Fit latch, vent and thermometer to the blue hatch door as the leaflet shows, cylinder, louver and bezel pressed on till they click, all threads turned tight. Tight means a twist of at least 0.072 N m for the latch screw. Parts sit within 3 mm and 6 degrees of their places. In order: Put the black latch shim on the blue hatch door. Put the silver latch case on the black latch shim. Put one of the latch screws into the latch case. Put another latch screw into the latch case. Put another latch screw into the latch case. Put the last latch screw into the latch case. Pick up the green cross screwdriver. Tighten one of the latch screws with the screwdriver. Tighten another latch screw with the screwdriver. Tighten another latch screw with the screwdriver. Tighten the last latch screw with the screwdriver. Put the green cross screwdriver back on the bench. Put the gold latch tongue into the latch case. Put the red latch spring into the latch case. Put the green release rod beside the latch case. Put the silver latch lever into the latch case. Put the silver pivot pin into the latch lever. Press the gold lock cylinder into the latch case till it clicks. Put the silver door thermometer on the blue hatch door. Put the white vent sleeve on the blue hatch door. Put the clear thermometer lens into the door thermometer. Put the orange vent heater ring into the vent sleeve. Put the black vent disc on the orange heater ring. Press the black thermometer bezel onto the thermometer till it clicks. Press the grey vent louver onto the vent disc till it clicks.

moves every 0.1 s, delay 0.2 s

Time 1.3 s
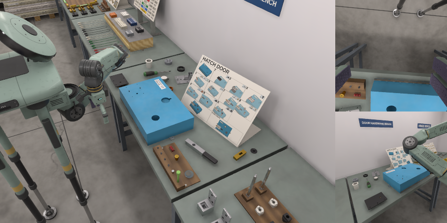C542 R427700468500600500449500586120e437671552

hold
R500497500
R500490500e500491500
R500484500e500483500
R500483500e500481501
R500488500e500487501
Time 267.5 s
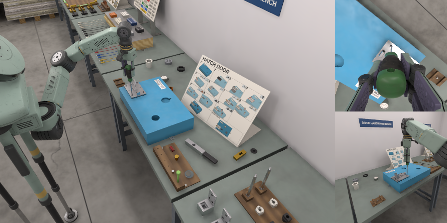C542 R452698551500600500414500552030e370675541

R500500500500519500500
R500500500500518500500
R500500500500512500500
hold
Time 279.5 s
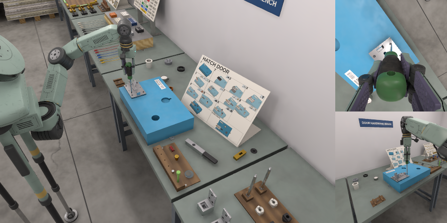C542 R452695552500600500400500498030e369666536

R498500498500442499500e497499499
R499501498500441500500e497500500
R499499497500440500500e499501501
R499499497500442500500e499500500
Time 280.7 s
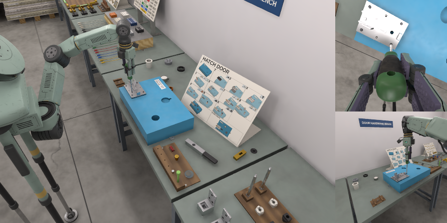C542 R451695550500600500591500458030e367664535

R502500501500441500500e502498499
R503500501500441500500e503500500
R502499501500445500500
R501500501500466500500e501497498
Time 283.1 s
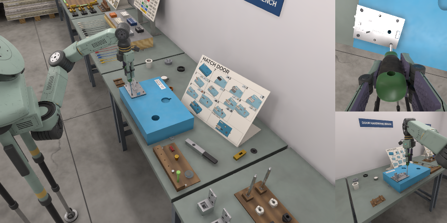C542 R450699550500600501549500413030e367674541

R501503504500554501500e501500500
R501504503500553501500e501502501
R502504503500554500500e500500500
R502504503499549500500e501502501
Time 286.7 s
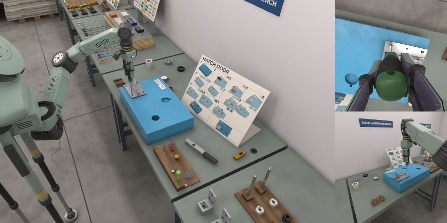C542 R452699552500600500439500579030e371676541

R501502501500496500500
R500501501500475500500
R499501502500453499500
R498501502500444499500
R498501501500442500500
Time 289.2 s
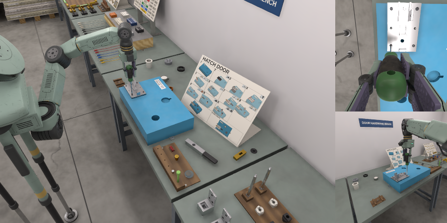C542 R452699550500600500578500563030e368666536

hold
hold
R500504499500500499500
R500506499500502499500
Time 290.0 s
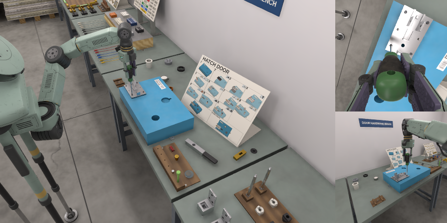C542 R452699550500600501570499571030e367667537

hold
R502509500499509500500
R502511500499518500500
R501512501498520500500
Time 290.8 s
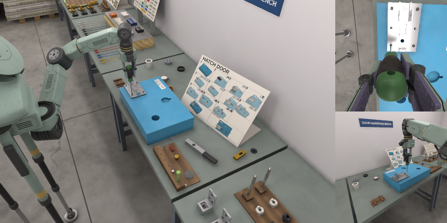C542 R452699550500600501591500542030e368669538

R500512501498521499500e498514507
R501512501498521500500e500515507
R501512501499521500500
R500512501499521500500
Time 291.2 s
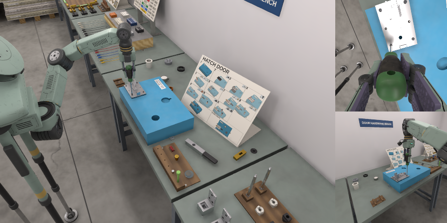C542 R452699550500600501600500509030e369673540

R500512501498521500500
R500512502498521500500
R501512502499521500500e497505502
R501512501499521500500e495499500
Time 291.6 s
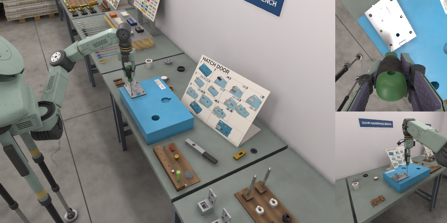C542 R451699550500600501598500478030e369675541

R501512501499521500500e496502501
R501512502499521500500
R501512502499521500500
R501512502499521500500
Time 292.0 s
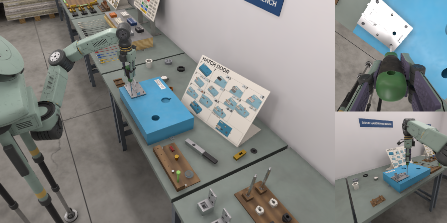C542 R451699550500600501587500450030e369674540

R501512502499521500500e497504502
R501512502499521500500e495499500
R501512502499521500500e496502501
R501512502499521500500
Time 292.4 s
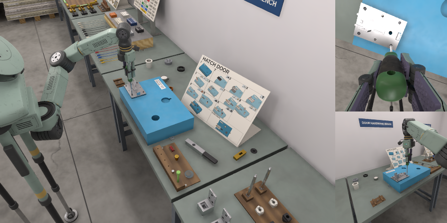C542 R451699550500600501567500426030e368673540

R501512503499521500500
R501512502499521500500
R502512502499520500500
R502512502499520500500e496500500
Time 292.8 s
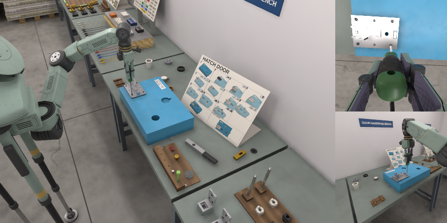C542 R451699550500600500541500409030e369675541

R502512502499521500500e495498499
R501512502499521500500
R501512502499521500500
R501512502499521501500
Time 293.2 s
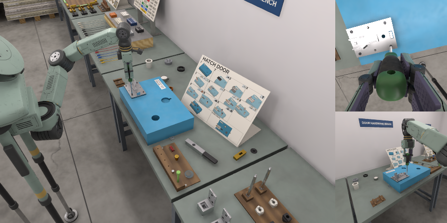C542 R451699551501600500513500401030e368674540

R501512502499521501500
R501512502499521501500e500507503
R501512502499521501500e496498499
R502512502499521501500e496498499
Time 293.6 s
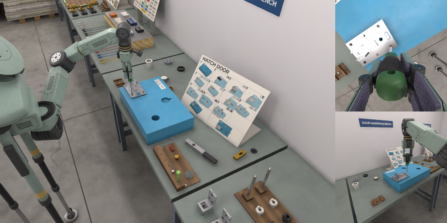C542 R451699551501600500482500402030e369675541

R501512502500521501500
R502512502500521500500
R501512502500520500500
R501512502500521501500
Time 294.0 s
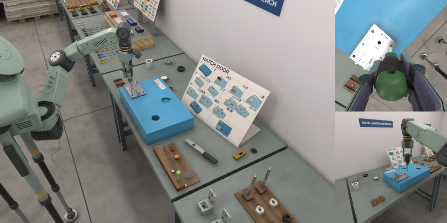C542 R451699551501600500453500412030e369674541

R502512502500521501500e499503501
R502512502500521501500e496496498
R501512502500521500500
R501512502500521500500
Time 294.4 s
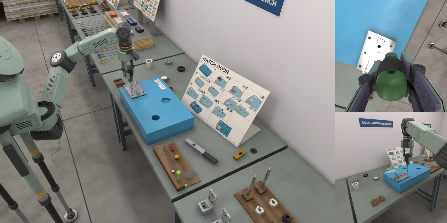C542 R451699551501600500431500428030e369675541

R502512502500521500500
R502512502500521500500
R502512501500521500500
R502512501500521500500e496500500
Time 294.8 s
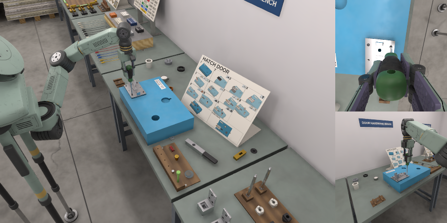C542 R451699551500600499411500455030e370675541

R502512501500521500500e495497499
R501512502500521500500e496503501
R502511502500521500500
R502512502500520500500
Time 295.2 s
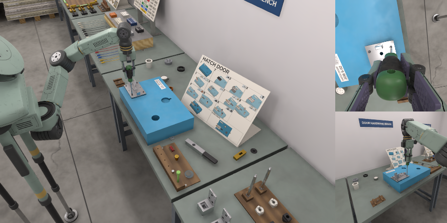C542 R451699551500600500402500480030e369674540

R502512502500521500500
R502512502500521499500e497506503
R502512502500521499500e494498500
R502512502500521499500e494499500
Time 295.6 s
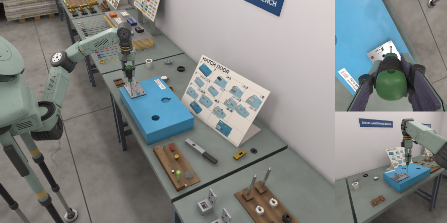C542 R451699551500600499401500515030e370675541

R502512502500521499500
R502511502500520499500
R502511501500521499500
R502511501500521499500
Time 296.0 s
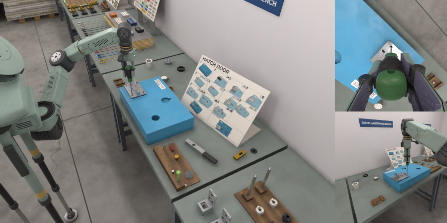C542 R451699551500600499410500544030e370674541

R502511501500521499500e496503502
R502511502500520499500e494497499
R502512501500520499500e494500500
R503512501500513499500e497505502
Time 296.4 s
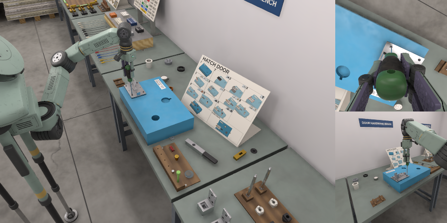C542 R451699551500600500427500569030e370674540

Re498507503
hold
hold
R502509502
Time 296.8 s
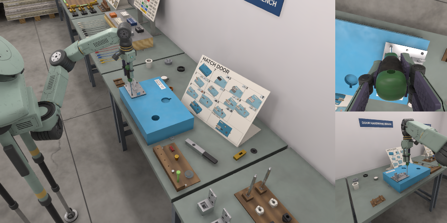C542 R452699551500600500438500579030e370674540

R502507503499496499500
R502506502499476499500
R501506501500454499500
R501506501500444499500
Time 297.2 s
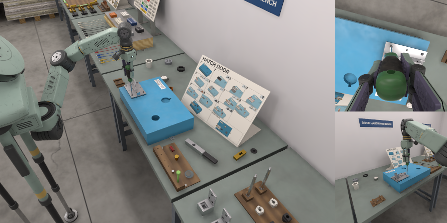C542 R452699551500600499426500568030e370673540

R501506501500441500500
R501506501500441500500e492484492
R501506501500441499500e494493497
R501506501500441499500e496499500
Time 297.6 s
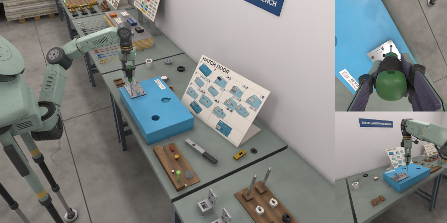C542 R452699551500600499401500487030e367666537

R501506501500440500500e497503501
R501506500500441500500e497505502
R501506500500441499500e497504502
R501506500500441499500e496502501
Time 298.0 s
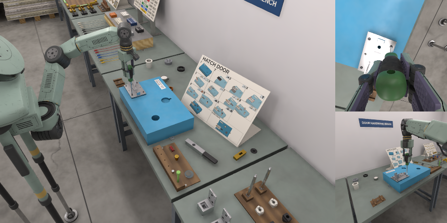C542 R451699551500600499448500414030e367666536

R500506501500441500500e497501501
R500506501499440500500e499504503
R501506500499442500500e499501501
R501506500499440500500e500502501
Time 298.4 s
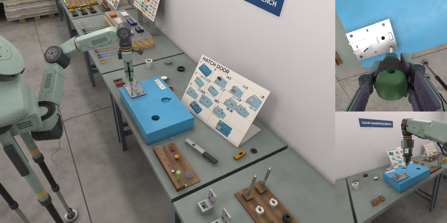C542 R452699551501600500523500403030e367666536

R501506500499441500500e499501500
R501506500498441500500e500505503
R502506500498440500500e499501501
R502506500499440500500e499503502
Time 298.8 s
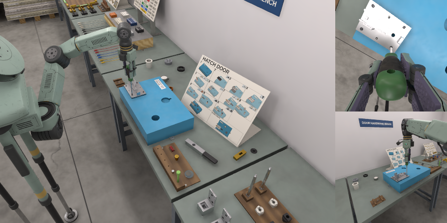C542 R451699551500600500595500468030e367666536

R502506500499440499500e499504502
R502506500499441499500e498506503
R502506500499445499500e497500500
R502506500499466499500
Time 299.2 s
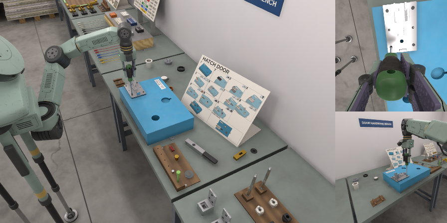C542 R452699551500600500584500554030e367666536

R502506501499487499500
hold
hold
R501509499500500498500
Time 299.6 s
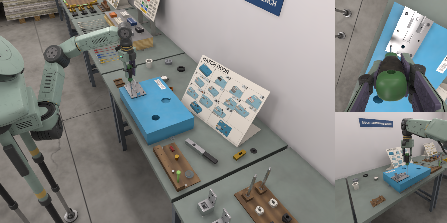C542 R452699551500600499564501577030e367664536

R501511499501502498500
R502511500500510499500
R502511501499517499500
R502512501499513499500
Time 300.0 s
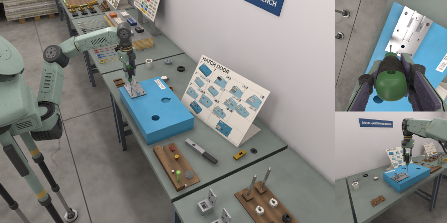C542 R452699551501600501566499575030e366664535

hold
R502512501499502499500
hold
hold
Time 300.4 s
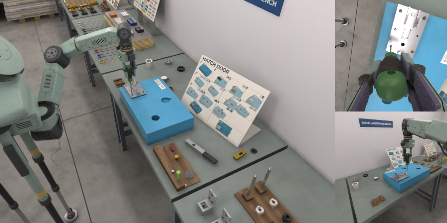C542 R452699550501600501576499565030e367665536

R502514502499509499500
R502516503499518500500
R502517503499520500500
R501517503499521500500
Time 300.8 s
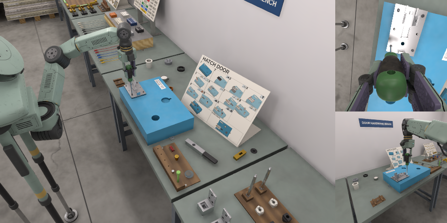C542 R452699550500600500584499555030e367666537

R501517502499521499500
R501517502499521499500
R502517502499521500500
R502517502499521500500
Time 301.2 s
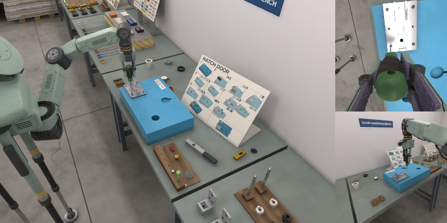C542 R451699551501600500595499531030e367668538

R502517502499521500500
R502517503499521500500
R502517503499521500500
R501517502499520499500
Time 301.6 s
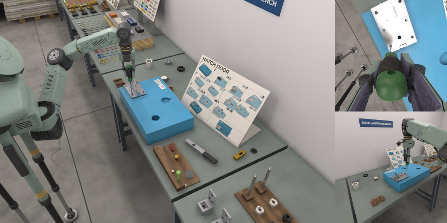C542 R451699551500600500600500496030e369671539

R501517502499521499500
R502517502499521500500
R502517502499520500500
R502517502499521500500
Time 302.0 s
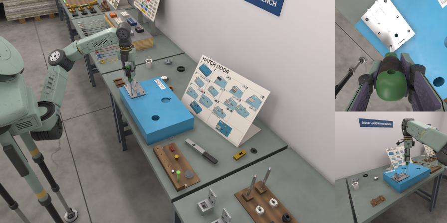C542 R451699551501600500594499467030e369673540

R502517502499521500500
R502517503499520500500e495504502
R501517502499521500500e494503501
R501517502499521500500e496508503
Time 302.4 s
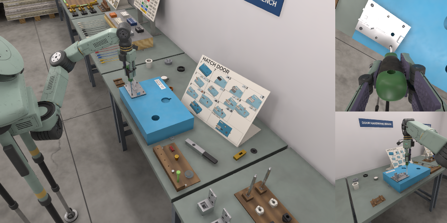C542 R451699551501600500580500440030e369674540

R502517502499521500500
R502517503499521501500
R501517502499521501500
R501517502499521500500e496506503
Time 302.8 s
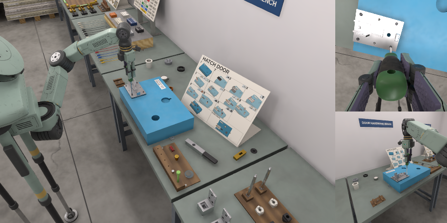C542 R451699551501600501561500421030e369674541

R501517503499521501500e494500500
R501517503499521501500e497503502
R501517502499520501500
R501517502499520501500
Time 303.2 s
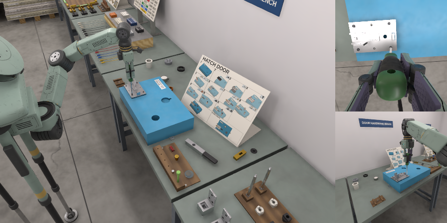C542 R451699551502600500534500406030e368674540

R501517503499520501500
R501517503499521501500
R501517503500521501500e497502501
R501517502500521501500e495498499
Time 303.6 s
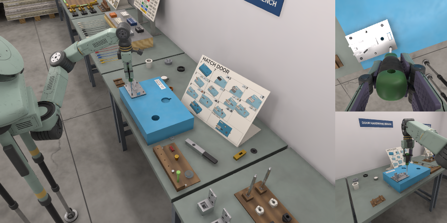C542 R451699551502600500501500400030e369676541

R501516503500521501500
R501516503500520502500
R501516503500521501500
R501516503500521501500
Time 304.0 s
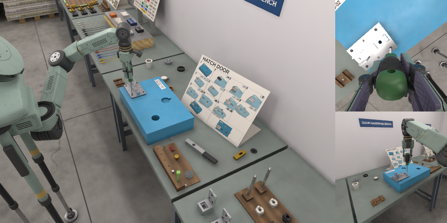C542 R452699551502600499470500404030e369674541

R501516503500521501500e498507503
R501516503501521501500e495499500
R501516503501521501500e495500500
R501516503501520501500
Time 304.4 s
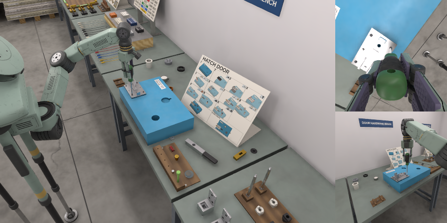C542 R452699551502600499443500418030e369674541

R501516503501520501500
R501516503501521501500
R501516504501521500500
R501516504501520500500e495504502
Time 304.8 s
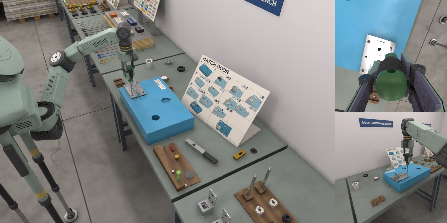C542 R451699551501600499421500439030e369675541

R501516503501521501500e494497499
R502516503501521501500e496501500
R501516503501520501500
R501516503501520500500
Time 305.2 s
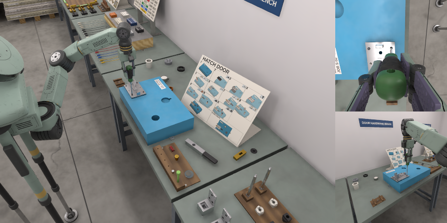C542 R451699551501600498406501466030e369674540

R501516503501521500500
R501516504501521501500
R502516504501521501500e496502501
R502516503501521500500e493498499
